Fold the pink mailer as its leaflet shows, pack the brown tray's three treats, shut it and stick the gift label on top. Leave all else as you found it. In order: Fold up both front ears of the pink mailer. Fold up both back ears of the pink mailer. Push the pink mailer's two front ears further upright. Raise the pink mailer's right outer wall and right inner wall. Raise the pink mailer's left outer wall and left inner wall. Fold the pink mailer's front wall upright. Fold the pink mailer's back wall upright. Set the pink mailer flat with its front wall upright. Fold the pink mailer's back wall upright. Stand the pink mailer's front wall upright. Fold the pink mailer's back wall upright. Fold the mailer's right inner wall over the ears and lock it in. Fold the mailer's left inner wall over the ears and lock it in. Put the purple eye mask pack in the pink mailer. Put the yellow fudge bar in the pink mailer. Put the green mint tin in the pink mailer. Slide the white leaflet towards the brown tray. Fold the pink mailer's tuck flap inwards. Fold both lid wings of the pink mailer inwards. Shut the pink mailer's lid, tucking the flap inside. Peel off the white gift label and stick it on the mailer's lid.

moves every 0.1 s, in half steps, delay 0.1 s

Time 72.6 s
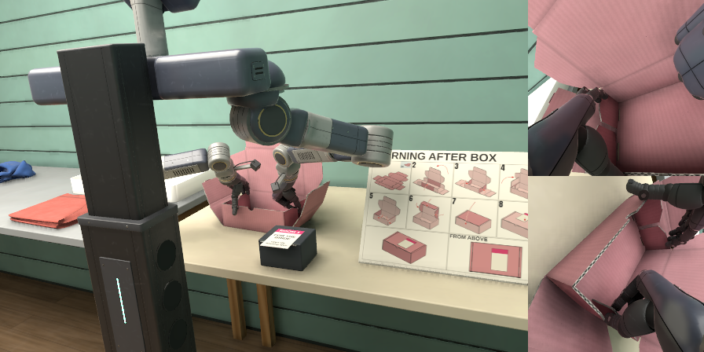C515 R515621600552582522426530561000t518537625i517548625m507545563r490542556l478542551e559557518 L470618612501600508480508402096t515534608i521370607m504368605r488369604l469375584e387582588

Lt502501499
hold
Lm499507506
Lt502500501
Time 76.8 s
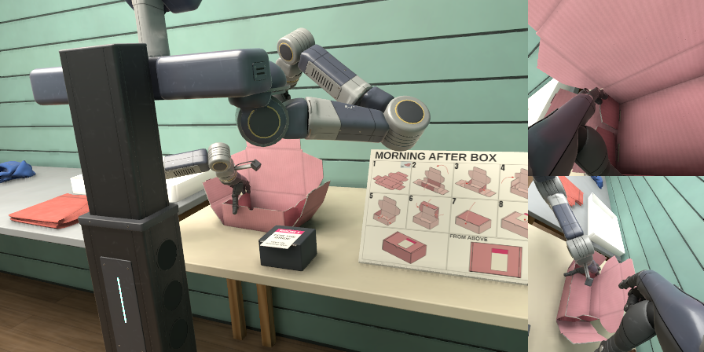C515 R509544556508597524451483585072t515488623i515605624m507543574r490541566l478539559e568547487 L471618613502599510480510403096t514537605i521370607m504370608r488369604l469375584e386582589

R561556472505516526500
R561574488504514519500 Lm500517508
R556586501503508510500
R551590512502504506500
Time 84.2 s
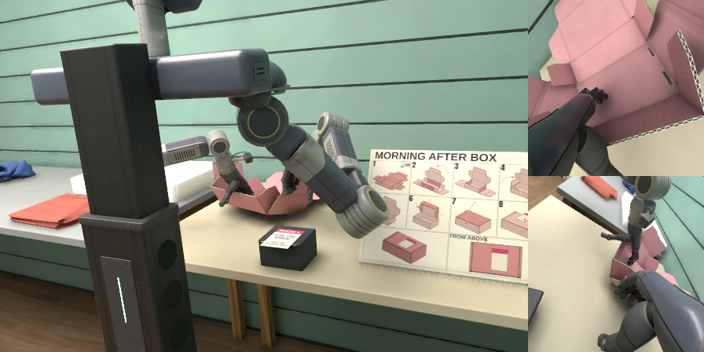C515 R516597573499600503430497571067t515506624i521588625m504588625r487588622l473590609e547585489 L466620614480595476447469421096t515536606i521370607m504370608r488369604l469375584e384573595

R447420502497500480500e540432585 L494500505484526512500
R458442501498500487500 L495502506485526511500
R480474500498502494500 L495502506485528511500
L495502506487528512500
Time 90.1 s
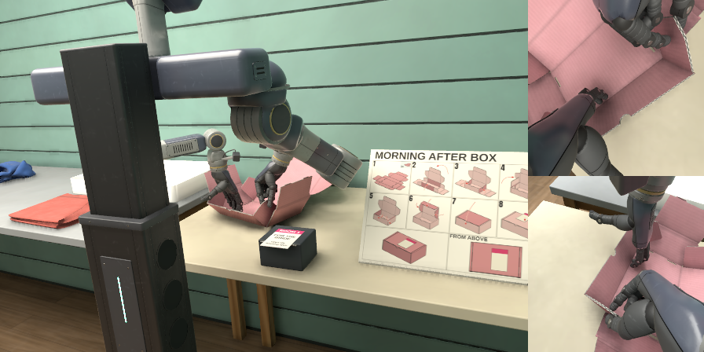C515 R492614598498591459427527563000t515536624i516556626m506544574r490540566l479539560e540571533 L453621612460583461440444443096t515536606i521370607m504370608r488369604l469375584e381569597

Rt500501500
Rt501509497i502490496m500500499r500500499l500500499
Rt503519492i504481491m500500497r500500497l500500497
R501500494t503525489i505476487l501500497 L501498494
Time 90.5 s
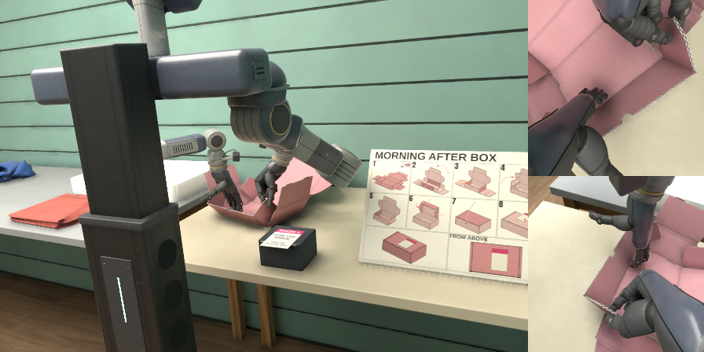C515 R492614598498591459427527563000t515538624i516552626m506544574r490540566l479539559e540571533 L453621612460583461440444443096t515536606i521370607m504370608r488369604l469375584e381569597

R505500486500496500500m500500497r500500497 L503498483500496500500
R509498476500494500500t503523490m500500497r500500497l501501498 L506500468500494500500
R512498469500492500500m500500497l501501498 L510500456500492500500
R516498464500490500500m500500497r500500497l500500498 L511498447500488500500
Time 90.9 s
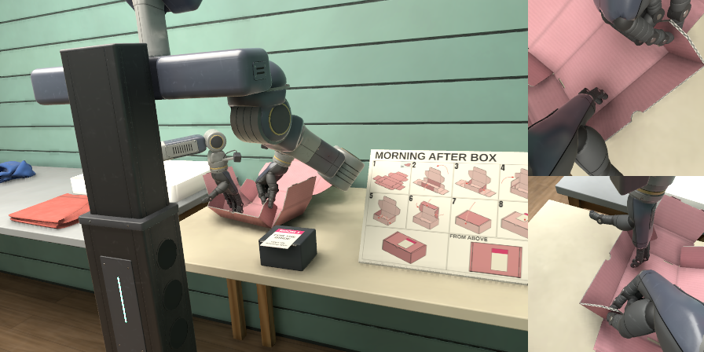C515 R493614595499591459426527561000t515540623i517552625m506544570r490540562l479540556e541572531 L454621607461583460442444441096t515536606i521370607m504370608r488369604l469375584e381570596

R516498458500488500500m500500497r500500497l500500498 L512498442500488500500
R517500455500486500500 L514500438498488501500
R518500457500486500500m500500497r500501497l500501498 L514500438498488501500e514512495
R518498457500486500500 L514500438500486500500e514512495
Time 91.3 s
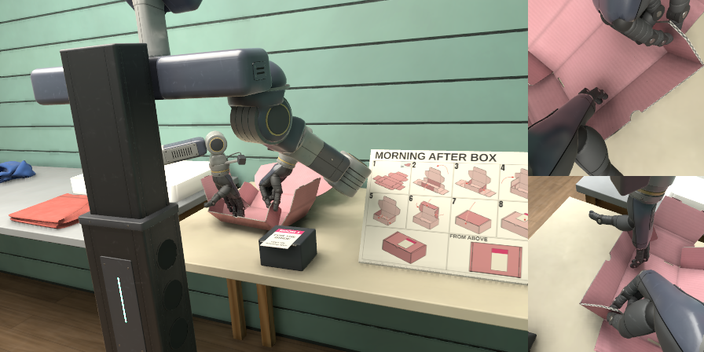C515 R498614585503592460419526553000t515540623i517552625m507544566r490540558l479540553e545575523 L457621593465583456448444435096t515536606i521370607m504370608r488369604l469375584e383574594

R516498458498488501500 L513500443500488500500
R516498461498488501500m500501498r499501499l500501499 L513500446500490500500
R514498468500490500500 L510498453500490500500
R510500473500492500500 L507498462500492500500
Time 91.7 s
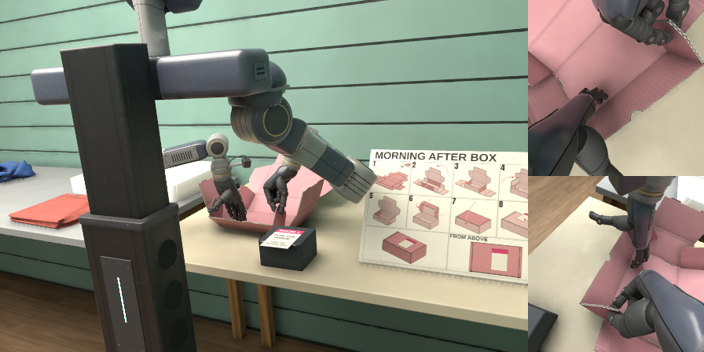C515 R502614577506592460415526546000t515540623i517552625m507545563r490541557l478541552e547577517 L460621582470583454454445430096t515536606i521370607m504370608r488369604l469375584e386578592

R505500484t504523490r500502499 L503500478498496501500
hold
hold
hold
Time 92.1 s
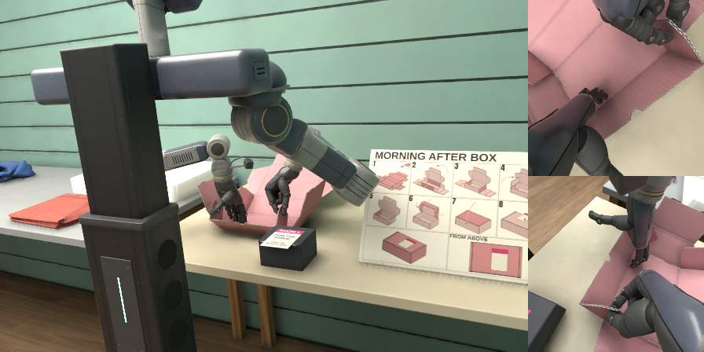C515 R502614575507591460414526544000t515540623i517552625m507545563r490543556l478542551e547578516 L461621579470583453456444430096t515536606i521370607m504370608r488369604l469375584e387579591

R499498498
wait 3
L524496509500514500500m500499499
R500498497 L549494519500526500500
R502498499 L555500521500524500500
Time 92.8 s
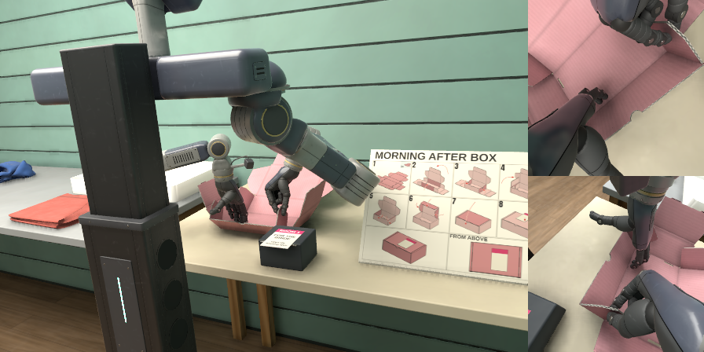C515 R502614575507591460414526544000t515540623i517552625m507545563r490543556l478542551e547578516 L462620580468583454453444432096t515536606i521370607m504370608r488369604l469375584e389578592

L548510514500514500500
L523520501m500501501
R499498498499498498500 L499526488e496506495
R507500512496494495500 L491524487m502496500
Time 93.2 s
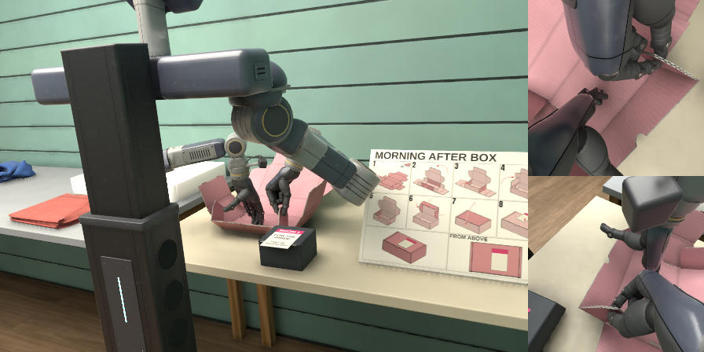C515 R503614575507591460414526544000t514540623i517552625m507545563r490543556l478542551e547578516 L472622584463583459445444438096t515536606i521371607m502373608r488369604l469375584e398575596

R517506527496490491500 L490520490495502504500m503495500
R524512532496490491500e501470542
R522518531495494494500 Lm503495501
R520524527496498495500 Lm503494500
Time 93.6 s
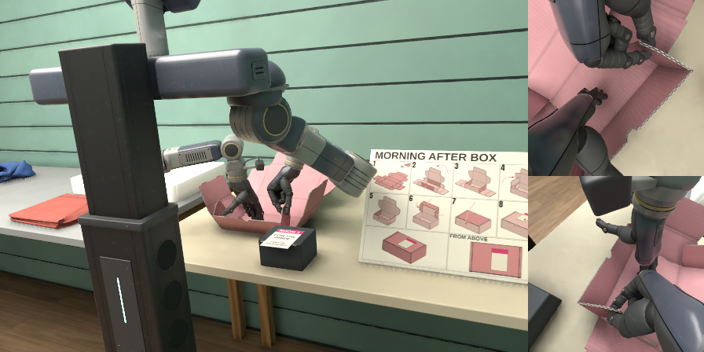C515 R506615580515589458413532538000t515540624i517551625m507545563r490543556l478542551e547572524 L471623583466586462443449436096t515536606i521370607m503372608r488369604l469375584e396575595

R518528524499498496500 L495514494m504494500
R518530521t506524489i504479490 L502494503m504493500
R516530518 L510476517492500506500
R512522509 L516480548502498496500m502494499
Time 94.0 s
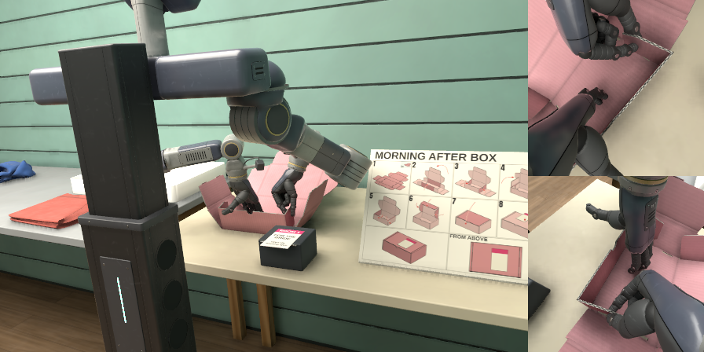C515 R510620586516589457413534536000t514538624i517549624m507545563r490543556l478542551e545571528 L472621584465585461444447436096t515536606i521370607m506367608r488369604l469375584e398574596

Ri503481491 L515496571515496487500m499502500
L510514567518496484500m498504500e478496501
L506526548515496487500m498504500
L502536526
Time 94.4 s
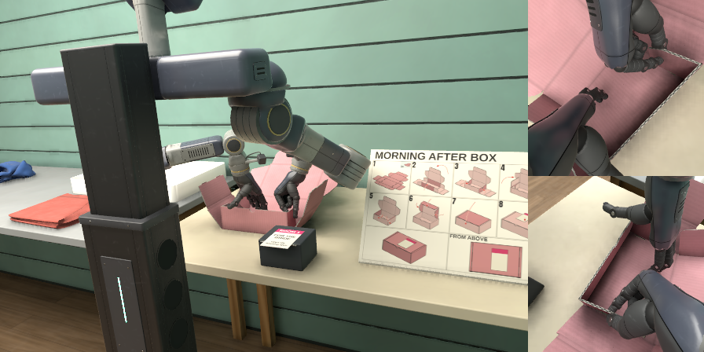C515 R510621587516589457413533537000t515537624i518549624m507545563r490543556l478542551e545571528 L476622598473591468441459430096t515536606i521370607m505369608r488369604l469375584e395573597

Rt505520492i502486493 L500538507
Rt501507498i500495498 L499526498
Rt501499500i501501500 Lt499500500
Rt501498500i500502500 Lm500499501
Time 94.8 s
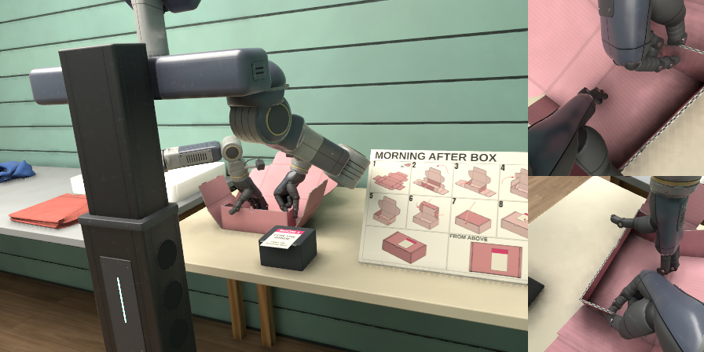C515 R511621587516589458413533537000t513536624i517550624m507545563r490543556l478542551e545571528 L476625600476593471441462429096t516537606i521370607m504370607r488369604l469375584e394575595

Rt501497500i500503500
Rt501497500i500504500
R500502500t501493500i499512500m500498503r500498504l500499502 Lt498499501m500498502
Rt501496500i498511501m500497505r500499503l501498506
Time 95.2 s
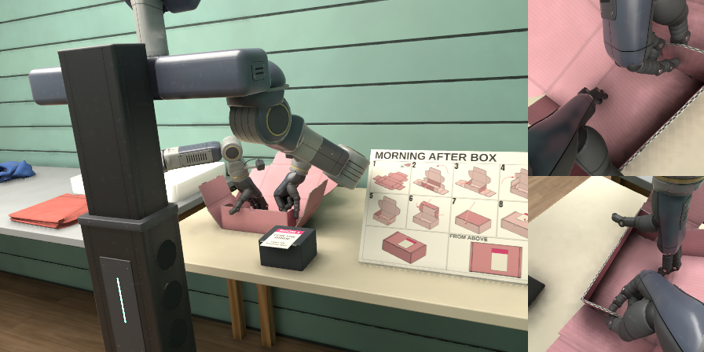C515 R511622586517589457413534536002t514533624i517554625m507545563r490543556l478542551e545571528 L476625600476593471441462429096t516537606i521370607m504371607r488369604l469375584e394575595

Rm500499507r500498507l500499504
Rr500500504 Lt499499500
R501494502m500500504r500500504l500500502 Lm500497501
R501468502m500500502r500500502 Lm500497500
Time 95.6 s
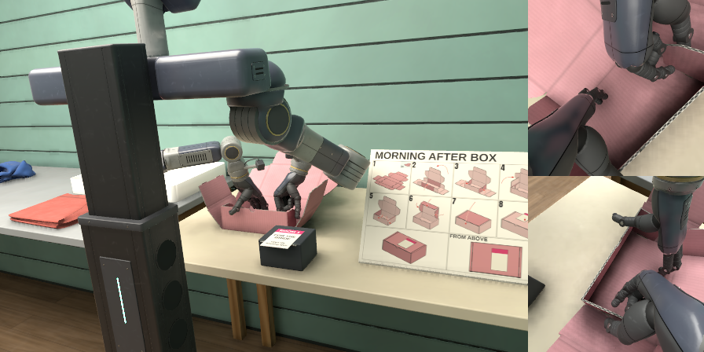C515 R511622586517589457413534536009t515529624i516564625m507543570r490541562l478540556e545571528 L476625600476593471441463428096t515537606i521370607m504371609r488369604l469375584e394575595

R501440502m500500502r500500502
R501428502m500500502r500500502l500500502 Lm500496500
R502430503503500500500t500496500i500504500m500500502r500500502e514470509
R511456515514500499500t500495500i500505500m500501502r500499501l501500501e518480494 Lt499498502
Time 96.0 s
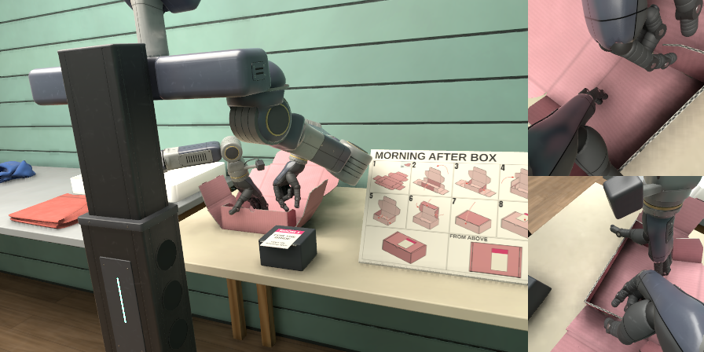C515 R511609586517589458413534537009t515529624i515564626m507543573r490541565l478540558e547566529 L476625600477593472441463428096t515537605i521370607m504371609r488369604l469375584e394575595

R521482525529500496500 Lm501496499
R526496528535500494500l501499501
R526498528535498494500 Lm501495499
R526498528535498494500 Lt499498501
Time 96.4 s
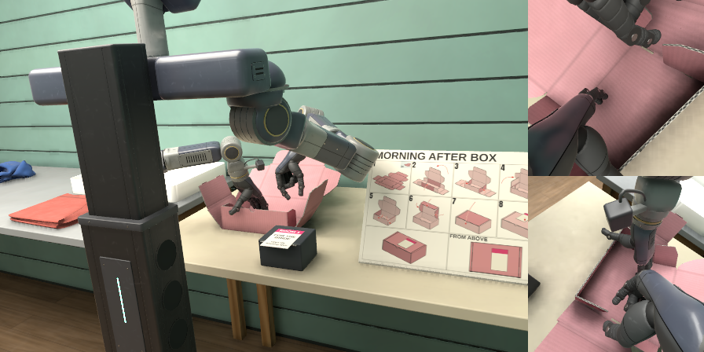C515 R514605591520595475414529542017t515525624i516569626m507544574r490540566l479540559e550566525 L476625600477593472441463428096t515537606i521370607m504371609r488369604l469375584e394575595

R526498528538498494500
R526498528538498494500
R527498530535500494500 Lm500495499
R527500530535500494500
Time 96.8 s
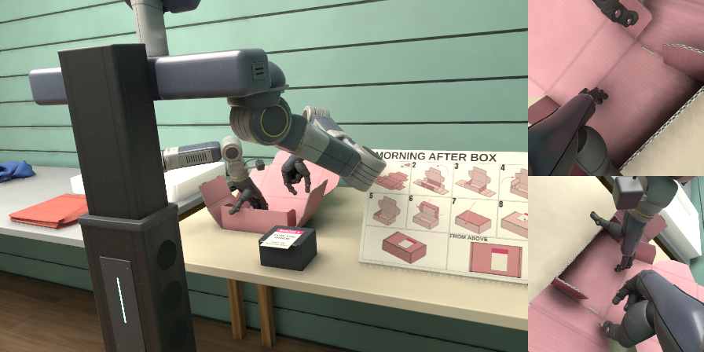C515 R520604598524597502415520548017t515524624i516569626m507544574r490540566l479539560e552570518 L476625600476593472441463428096t515537606i521370607m504370609r488369604l469375584e394575595

R526502528538498494500e499524458 Lm500494498
R526500528538498494500 Lt499497502
R525500527534500495500 Lm501494498
R516502518520500497500
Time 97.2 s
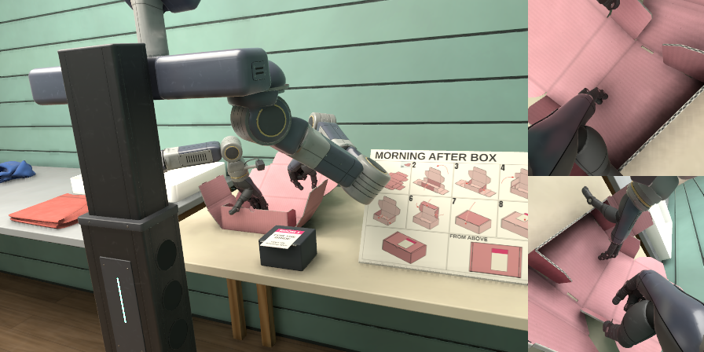C515 R526604605528592529415510552017t515524624i516569626m507544574r490540566l479539560e552576509 L476625600476593472441463428096t515537606i521370607m504370608r488369604l469375584e394575595

hold
R500502503502500499500 Lt500497503m501494498
hold
hold
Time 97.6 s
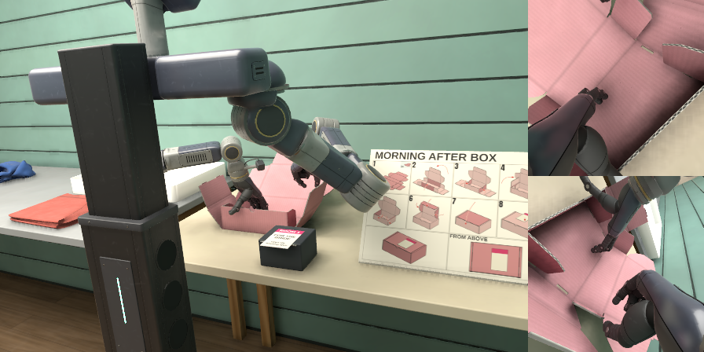C515 R528603608529588537415506552017t515524624i516569626m507544574r490540566l479539560e550578506 L476625600476593472441463428096t515537606i521370607m504370608r488369604l469375584e394575595

R501500502
hold
R502502503 Lm501493498
R502504506
hold
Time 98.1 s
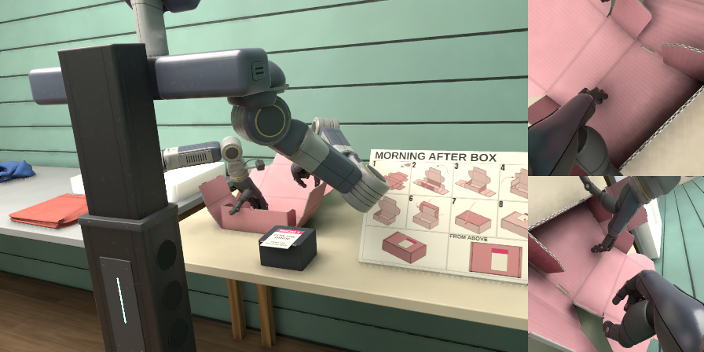C515 R528604608530588537415506552017t515524624i516569626m507544574r490540566l479539560e550578506 L476625600476593472441463428096t515536606i521370607m504370608r488369604l469375584e394575595

hold
hold
R502522506498498501500 Lt499497501
R502542509
R503548510500496500500
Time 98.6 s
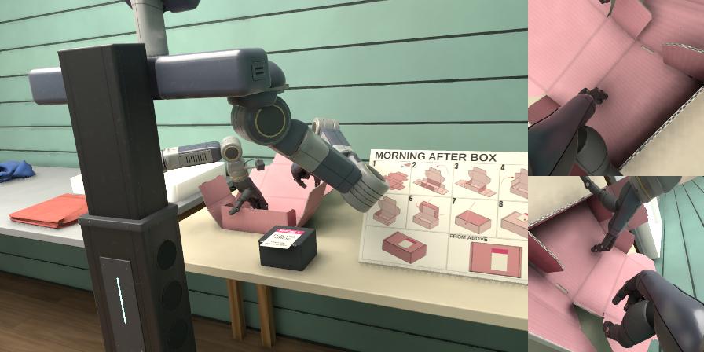C515 R528607608529588537415506552017t515524624i516569626m507544574r490540566l479539560e549580507 L476625600476593472441463428096t515537606i521370607m504370608r488369604l469375584e394575595

R504544509
R502528506500498500500 Lt500496503
hold
hold
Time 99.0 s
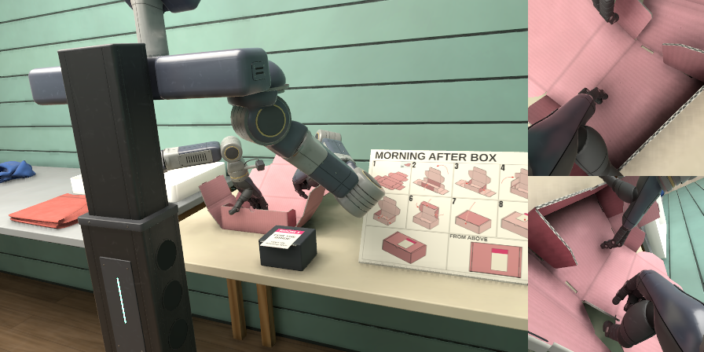C515 R528614610528588538414506550017t515524624i516569626m507544574r490540566l479539560e548582506 L476625600476593472441463428096t515537605i521370607m504370608r488369604l469375584e394575595

Rt500504500i499496500 Lt500496504m500492498
Rt500505500i500495500
Ri500494500
Rt500504500i501494500
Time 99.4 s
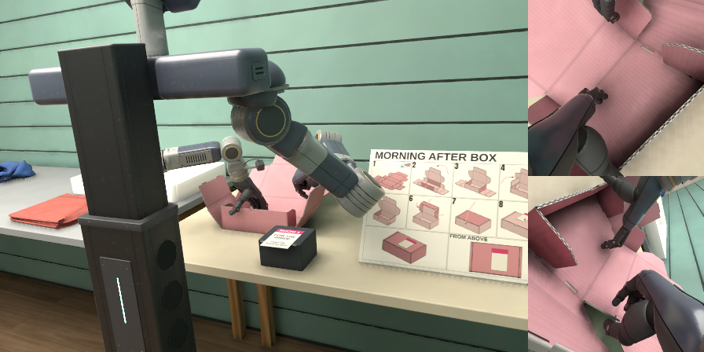C515 R528614610528588538414506550012t515528624i515565626m507544574r490540566l479539560e548582506 L476625600477593472441463428096t515536606i521370607m504370608r488369604l469375584e394575595

Rt500504500i500494500
Ri500494500 Lm500492497
Rt500504500i501494500
Rt500504500i501494500 Lt499496502
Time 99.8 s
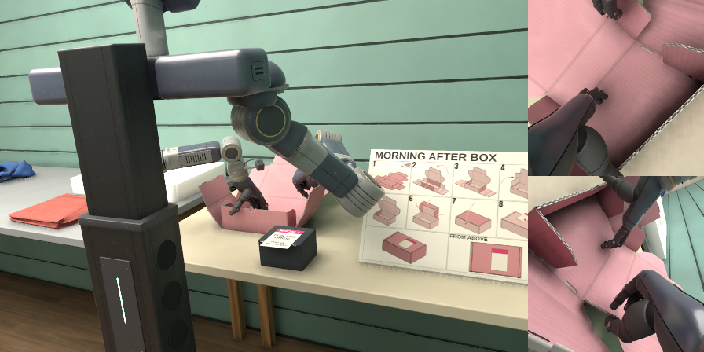C515 R528614610528588538414506550004t515532624i516558626m507544574r490540566l479539560e548582506 L476625600477593472441463428096t515536607i521370607m504370608r488369604l469375584e394575595

Rt500504500i501494500
Rt500504500i501495499
Rt500504500
Rt500504499i500495498
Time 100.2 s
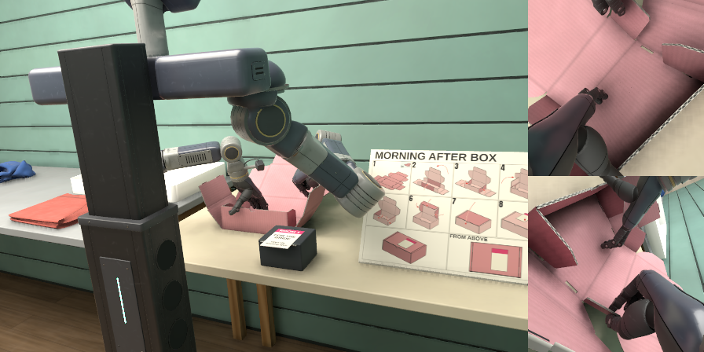C515 R528614610528588538414506550000t515536625i517552626m507544574r490540566l479539560e548582506 L476625600477593472441463428096t515537606i521370607m504370608r488369604l469375584e394575595

Rt501513495i502486495m500500498r500500498l500500498 Lm501492496
Rt502521491i504477490m500500497r500500497
R498502501499500498500t503524489i505474487m500500497l501500497
R488502501493506488500m500500497r500500497l501501497 L498522501m501495499
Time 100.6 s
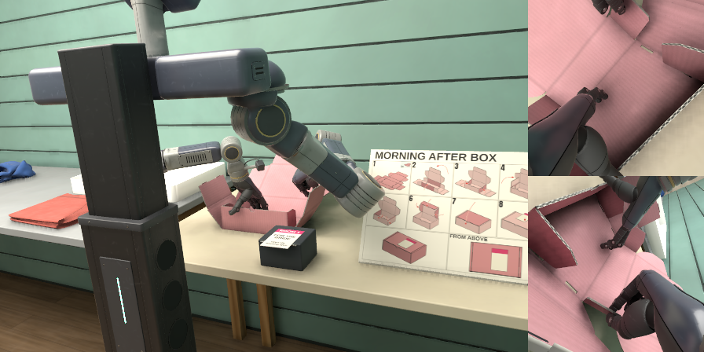C515 R528614610528588538414506550000t515537624i517551625m507544572r490540564l479539558e548582506 L476625600476593471441463428096t515537606i521370607m504366606r488369604l469375584e394575595

R476502498486514478500m500500497r500500497 Lm500497500
R469506488485516473500t503524490i505476488m500500497r500500497l500500498 Lm500499501
R467512479487516475500m500500497r500500497l500500498e499490523 Lm500500501
R470520470490512483500 Lm500501502
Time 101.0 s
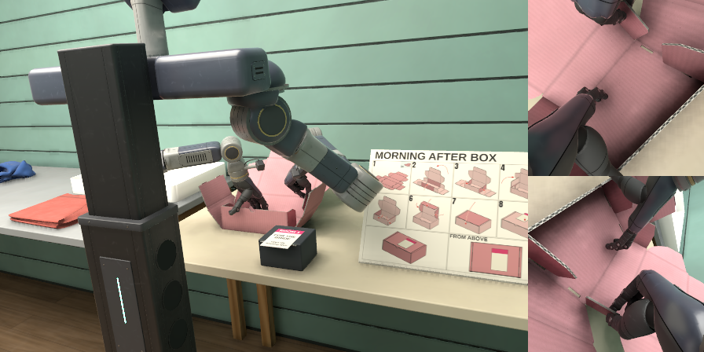C515 R524613608545585528421523557000t515537624i517550625m507544569r490540560l479540555e548580511 L476625600476593471441463428096t515537606i521370607m504365605r488369604l469375584e394575595

R476528463492506489500m500500497r500501497l500501498 Lt500495504m500502503
R481536464 Lm500503503
R486540471496502498500m500500497l500501498 L498522501497500502500m500504503
R491542477 Lm500505504
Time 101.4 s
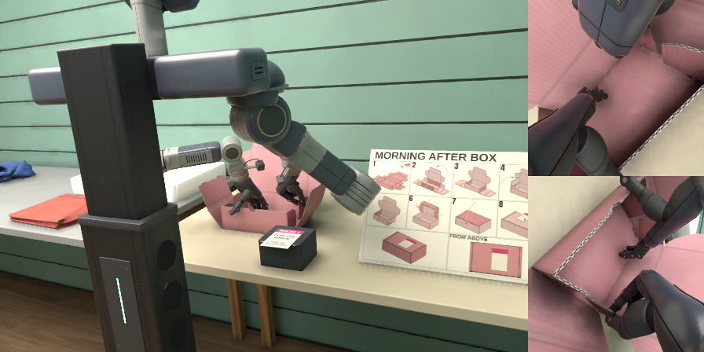C515 R518617600552582523425531559000t517537624i517549625m507544565r490541558l479540553e546581510 L476625600476593472441463428096t515537606i521370607m504365606r488369604l469375584e394575595

R497544482t501525489m500501498r499501499
R501534492 Lm500506504
Lm500507504
Ri505477488r500502499l500501499 Lt499495503m500508505
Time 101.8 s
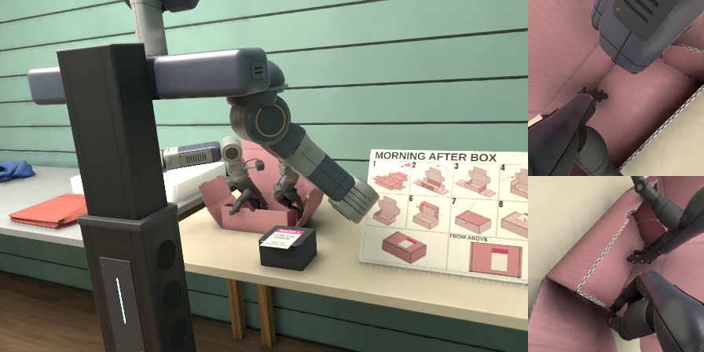C515 R516621597553582524426531560000t514536624i517549625m507545563r490542556l478541551e544585506 L476625600476593472441463428096t516537606i521370607m504366606r488369604l469375584e394575595

Lm500509505
L498520501498500501500m500509505
L499516506508494494500
L500508510518488487500m500507504
L501502512525484484500t499494504m500499499
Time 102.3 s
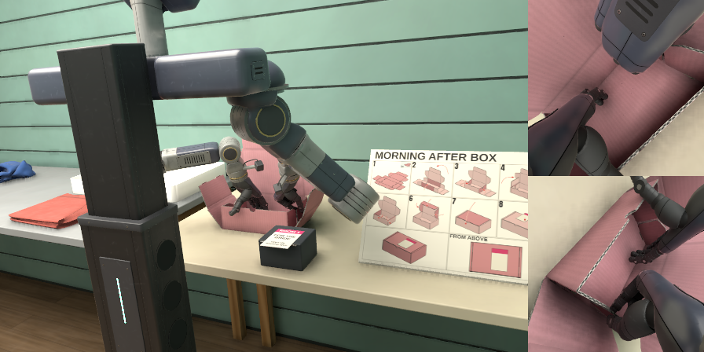C515 R517621597553582524426531559000t514536624i517548625m507545563r490543556l478542551e544585506 L476625601480595475442468425096t515537606i521370607m504374611r488369604l469375584e393575595

L499500513529482481500m500495497e473518483
L498498514527480483500
L497498512525478484500
L495498514527476485500
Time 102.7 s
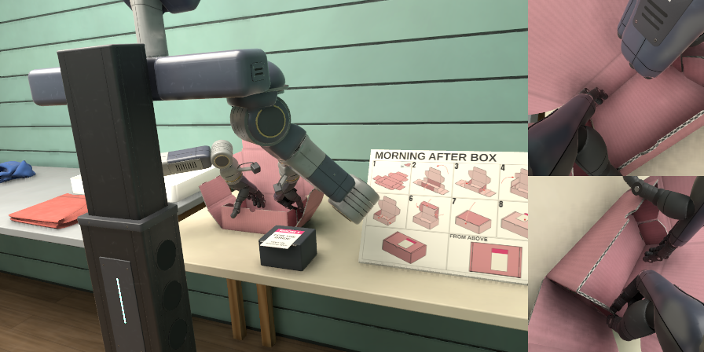C515 R517621597553582523426531559000t514535624i517548625m507545563r490543556l478542551e545585506 L476622604496600494452493413096t514537606i521370607m504370608r488369604l469375584e387579591

L492496513526474488500
L491496512525472489500
L491496512525470489500
L490494510524470492500t501495504e515514489
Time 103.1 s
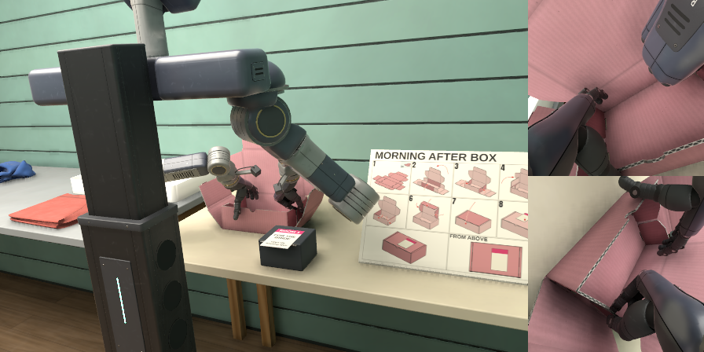C515 R517621598553582523426531559000t514535624i517548625m507545563r490543556l478542551e545585506 L475620606503599510468510406096t514536606i521370607m504370608r488369604l469375584e387583588

L489494508521468495500e520510493
L489500508510468497500
R505522496 L488506507502470499500t502495503
L494514505491482502500t503496503
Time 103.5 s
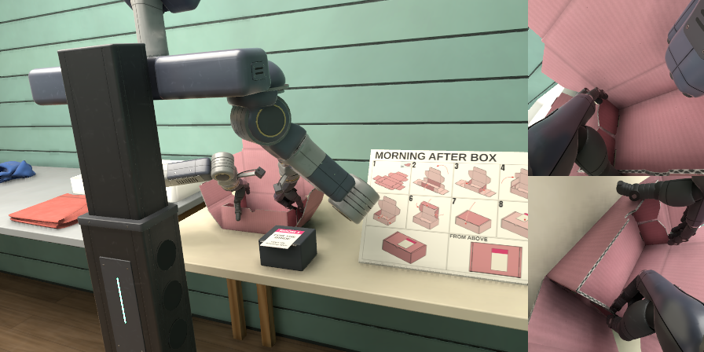C515 R517621598553582523426531559000t514535624i517548625m507545563r490543556l478542551e544585506 L471619607502598520492520402096t513536607i521370607m504370608r488369604l469375584e392586585

L499520506484492502500
L501518504
Lt504496503
L501516504496498501500m499504504
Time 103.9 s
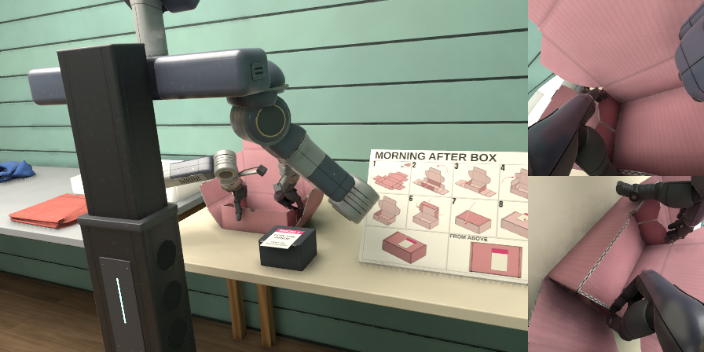C515 R517621597553582524426531559000t514536624i517548625m507545563r490543556l478542551e544585506 L471620607501599515495515401096t513536607i521370607m505366605r488369604l469375584e393587584

Lm499505504
R502502503500500500500 Lt504497503m499505505
Lt505497503m499506505
Lm499507506
Lt504497501m499509506
